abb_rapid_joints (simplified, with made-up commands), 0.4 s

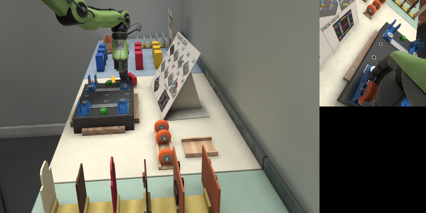R joints 36 12 45 -103 148, 517 -308 114, 21 14 -97, -90 -36 -25, 41, tips 16 18 124, 23 75 125, 7 73 125, -10 43 55. Torso joints 886. Base. Camera -775 -958 566, 86 33 -39, 34 -94 -3
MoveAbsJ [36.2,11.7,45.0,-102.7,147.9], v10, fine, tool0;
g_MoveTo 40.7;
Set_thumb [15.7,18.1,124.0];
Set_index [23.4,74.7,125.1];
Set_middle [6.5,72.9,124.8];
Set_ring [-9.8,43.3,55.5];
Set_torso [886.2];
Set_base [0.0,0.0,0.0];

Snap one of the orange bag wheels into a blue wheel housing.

MoveAbsJ [36.3,11.7,44.8,-102.6,147.9], v10, fine, tool0;
g_MoveTo 42.3;
Set_thumb [15.6,16.9,124.1];
Set_index [23.6,75.9,125.2];
Set_middle [6.5,74.9,124.9];
Set_ring [-9.8,43.3,55.4];
Set_base [0.3,0.0,0.0];
